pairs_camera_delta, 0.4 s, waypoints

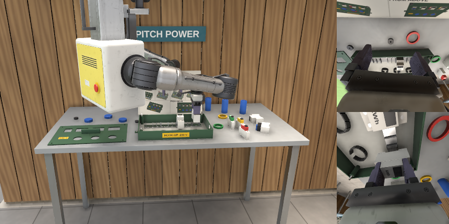R 158 -9 1584, 0 94 33, -7 -33 94, 45. L 25 -113 1712, 0 95 32, 99 5 -14, 94. Base. Camera 614, 0 -94 -33

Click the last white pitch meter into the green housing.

R: position x=+0 y=+12 z=+5 grip=-10 | L: position x=+0 y=+0 z=+0
